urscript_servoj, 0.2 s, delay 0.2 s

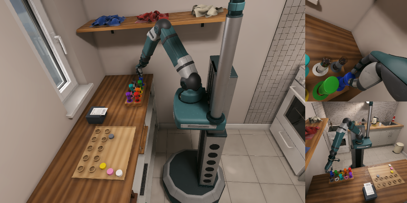R joints 49 37 104 2 0, 465 -442 135, 0 0 -100, 66 -75 0, 14, tips 15 32 124, 21 61 125, 5 61 125. Torso joints 727. Base. Camera 118 817 870, 16 -76 -62, -99 -13 -10
servoj([0.8537, 0.6502, 1.8188, 0.0263, -0.0024])
rq_move(217)
set_thumb([0.015, 0.032, 0.124])
set_index([0.021, 0.061, 0.125])
set_middle([0.005, 0.061, 0.125])
set_torso([0.727])
set_base([0.000, 0.000, 0.0000])

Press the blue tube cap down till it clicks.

servoj([0.8539, 0.6574, 1.8177, 0.0205, -0.0025])
rq_move(255)
set_thumb([0.017, 0.046, 0.120])
set_index([0.021, 0.051, 0.122])
set_middle([0.005, 0.055, 0.123])
set_base([0.000, 0.000, -0.0005])
